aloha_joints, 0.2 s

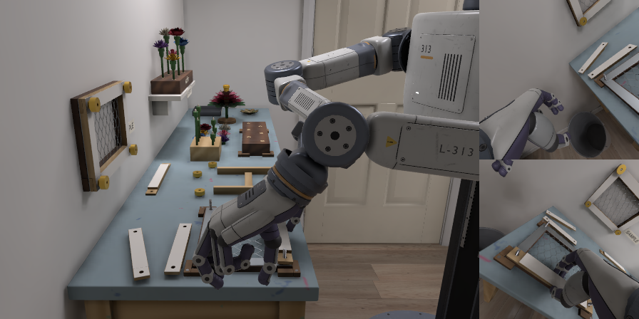R joints 78 3 -97 93 -140 95 -73, 524 83 29, 3 -1 -100, 97 -25 3, 21, tips 15 29 124, 23 65 125, 6 64 125, -10 42 56, -22 42 51. L joints 70 53 -68 85 68 -58 16, 665 306 92, 0 0 -100, -96 26 0, 44, tips 15 -17 125, 24 -76 125, 7 -76 125, -10 -40 66, -22 -39 59. Torso joints 637. Base. Camera 781 732 399, -25 -91 -32, -96 26 0
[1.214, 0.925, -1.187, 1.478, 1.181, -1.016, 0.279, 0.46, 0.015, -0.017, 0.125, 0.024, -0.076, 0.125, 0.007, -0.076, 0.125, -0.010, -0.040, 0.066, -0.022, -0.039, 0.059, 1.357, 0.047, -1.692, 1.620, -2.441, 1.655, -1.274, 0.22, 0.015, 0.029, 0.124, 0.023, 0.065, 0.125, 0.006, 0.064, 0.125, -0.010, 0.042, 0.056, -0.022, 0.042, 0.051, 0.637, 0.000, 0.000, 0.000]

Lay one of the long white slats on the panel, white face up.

[1.214, 0.925, -1.187, 1.478, 1.181, -1.016, 0.279, 0.46, 0.015, -0.017, 0.125, 0.024, -0.076, 0.125, 0.007, -0.077, 0.125, -0.010, -0.040, 0.065, -0.021, -0.039, 0.059, 1.354, 0.046, -1.695, 1.617, -2.444, 1.652, -1.273, 0.06, 0.015, 0.043, 0.120, 0.023, 0.058, 0.124, 0.006, 0.056, 0.122, -0.010, 0.042, 0.056, -0.021, 0.041, 0.052, 0.637, 0.000, 0.000, 0.000]
